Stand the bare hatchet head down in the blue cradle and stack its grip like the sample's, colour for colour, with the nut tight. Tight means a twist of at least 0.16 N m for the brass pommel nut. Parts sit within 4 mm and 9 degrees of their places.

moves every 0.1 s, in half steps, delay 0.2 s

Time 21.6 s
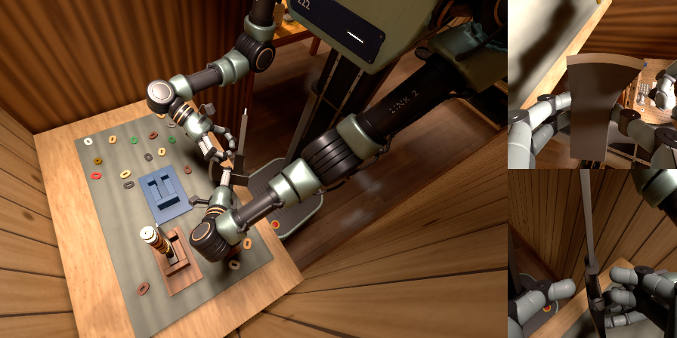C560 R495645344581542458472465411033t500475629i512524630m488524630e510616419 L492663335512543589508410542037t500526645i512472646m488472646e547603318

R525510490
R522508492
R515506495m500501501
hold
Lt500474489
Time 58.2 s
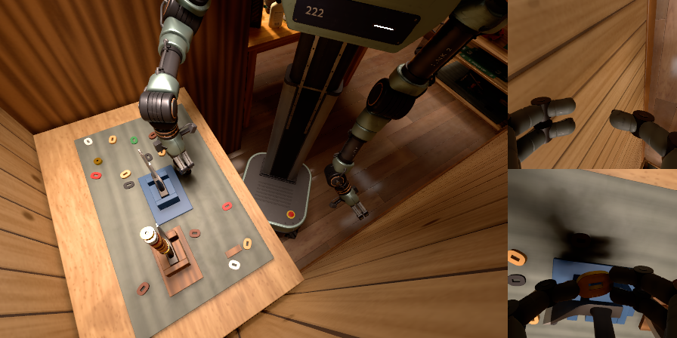C560 R452667349501600493568494426028t500479627i512524631m488525631e458599432 L627731334564568465487554583033t500526630i512476631m488476631e604616376

R491376476498514511500
R488376474499518509500
R484378474501520504500t500512496i500484491m500484491
R472396470504518499500
R451414460504518494500
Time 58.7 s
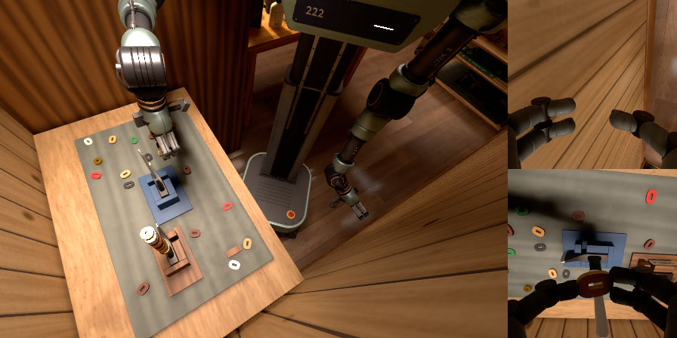C560 R448635343492599491559498419028t500479627i512524631m488525631e436582426 L627731333564569465487554583033t500526630i512476631m488476631e604616376

R441446456505514490500
R442476458504506488500
R458504467504500488500
R480522482503498490500
R498522494502498495500
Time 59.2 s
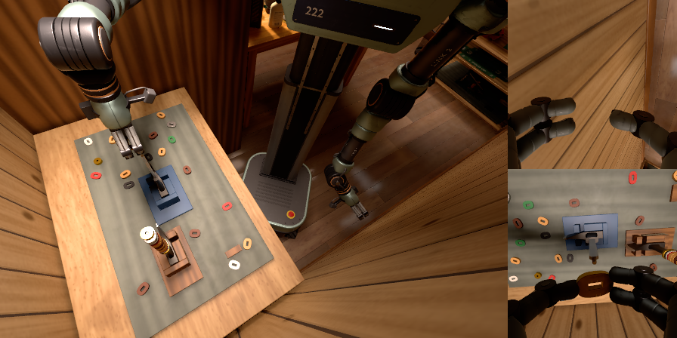C560 R435620332499600496549497413028t500479627i512524631m488524631e428575413 L627731333564569465487554583033t500526630i512476631m488476631e604616376

R504510500
hold
hold
hold
hold
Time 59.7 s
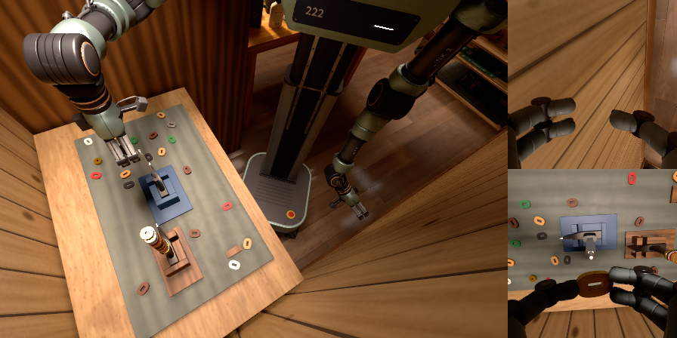C560 R434624331502600498550497414028t500479627i512524631m488524631e432581410 L627731334564569465487554583033t500526630i512476631m488476631e604616377

hold
R505496502
hold
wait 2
R500496504494496500500
R503496508489492500500t500512497i500484490m500483490
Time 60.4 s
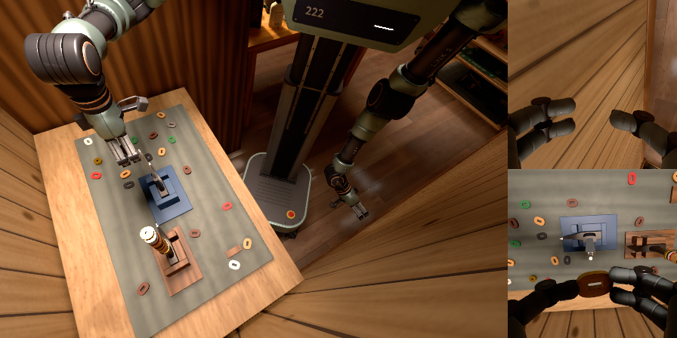C560 R434624331502600498550497414028t500479627i512524631m488524631e432582410 L627731333564569465487554583033t500526630i512476631m488476631e604616377

R505496509491494499500
R506496504496498500500
hold
Rt500515494i500485492m500485491
hold
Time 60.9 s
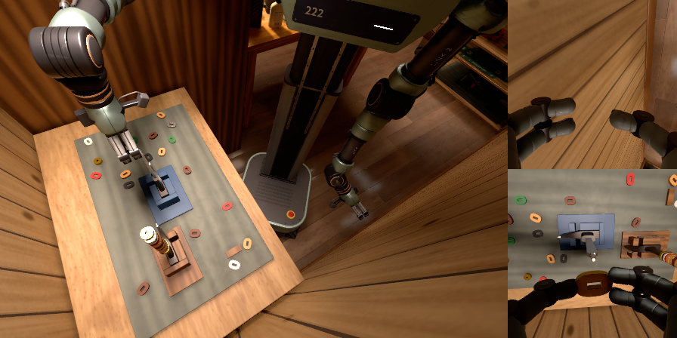C560 R434623332503600492553492416029t500477629i512523630m488524630e427573415 L627731334564568465487555583033t500526630i512476631m488476631e604616377

hold
R512502508498496501500
R519506512496492501500
R522508513
R521508509498496501500
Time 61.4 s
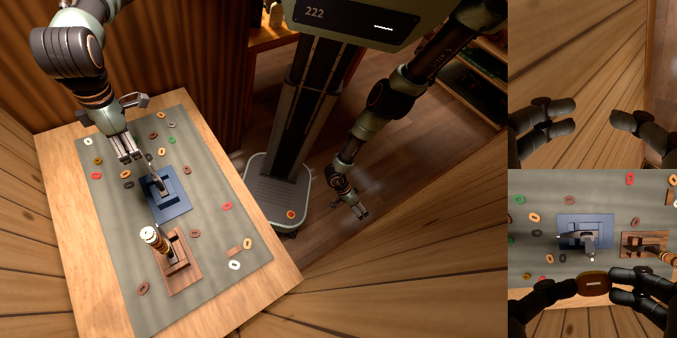C560 R435624332503600492554492416029t500477629i512523630m488524630e427572415 L627731333564569465487554583033t500526630i512476631m488476631e604616376

R514506508
R508504504
R505506502
R503508501
R503510503
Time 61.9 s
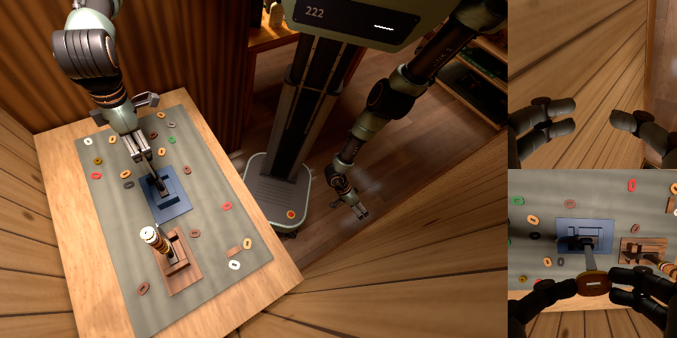C560 R439626334502600491557491418029t500477629i512523630m488524630e427570418 L627731333564569465487554583033t500526630i512476631m488476631e604616376

R503512501
R503514501
R503512501
R503510503
R503508501
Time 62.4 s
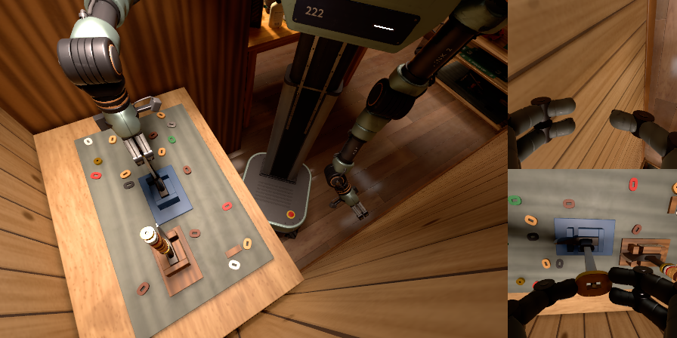C560 R439630334502600490557491418029t500477629i512523630m488524630e429575418 L627731333564569465487554583033t500526630i512476631m488476631e604616376

R503508501
R503508501
R503518501
R503530501
R503542501501500502500
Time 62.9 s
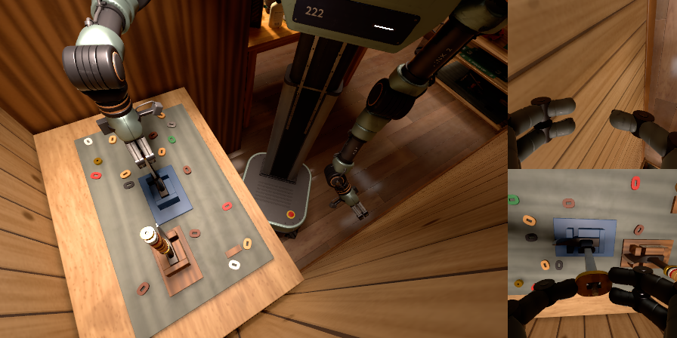C560 R439633334502600491557491418029t500477629i512523630m488524630e431578418 L627731333564569465487554583033t500526630i512476631m488476631e604616376

R503548501
R503544501
R503536501
R503524501t500515493i500486493
R503512501
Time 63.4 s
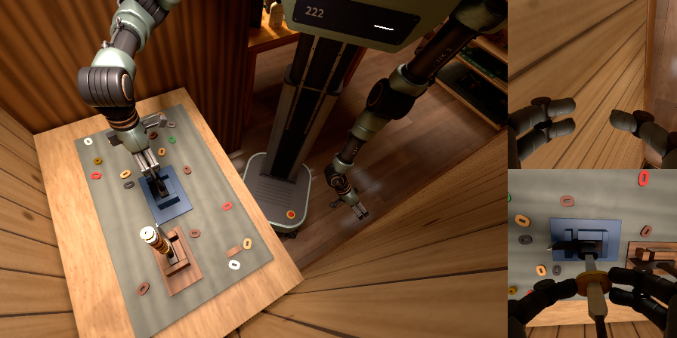C560 R439643334502600491557492418029t500477629i512523630m488524630e439588418 L627731333564569465487554583033t500526630i512476631m488476631e604616376

R503504501
R503502501
R503500501
hold
hold
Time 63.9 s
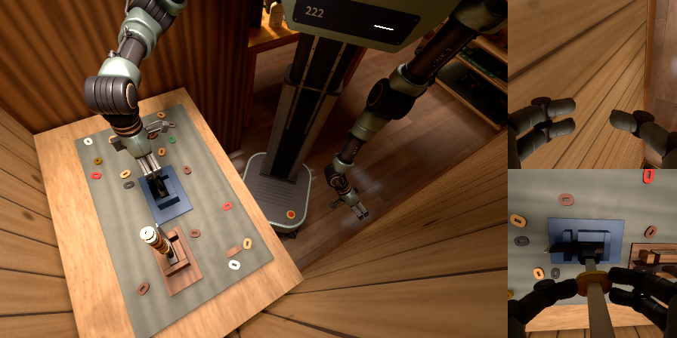C560 R439648334502600491557492418029t500477629i512523630m488524630e442592418 L627731334564569465487554583033t500526630i512476631m488476631e604616376

Rt500512495i500489495m500488494
R503496501t500504498i500496498m500496498
R503492501t500499500i500501500m500501500
R499486498499500498500t500498500i500502500m500502500
R486466484497502492500t500497500i500504500m500504500
R466452466495504487500t500497500m500503500
R444470446492506477500t500497500
